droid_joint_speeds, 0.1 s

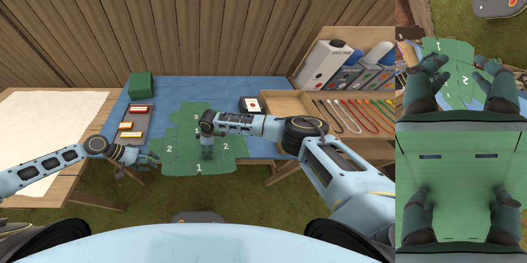R joints 70 16 -101 75 74 -70 -119, 475 -43 815, 1 0 -100, -100 -5 -1, 112, tips 19 -66 131, 19 67 131, -19 66 131, -19 -65 132. L joints 14 77 -45 115 108 -50 -77, 350 206 885, 0 -67 -74, 1 74 -67, 43, tips 19 30 131, 19 -30 131, -19 -30 131, -19 29 131. Torso joints 755. Base. Head 0 54. Camera 124 1 1445, 58 0 -81, 0 -100 0

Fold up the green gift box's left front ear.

[-0.02, 0.25, -0.03, 0.49, -0.15, -0.02, 0.57, 0.00, 0.000, 0.000, 0.000, 0.000, 0.000, 0.000, 0.000, 0.000, 0.000, 0.000, -0.007, -0.009, -0.01, 0.02, 0.00, 0.03, 0.00, 0.02, 0.01, 0.61, 0.000, 0.000, 0.000, 0.000, 0.000, 0.000, 0.000, 0.000, 0.000, 0.000, 0.000, 0.000, 0.000, 0.000, 0.000, 0.00, 0.00, 0.00]
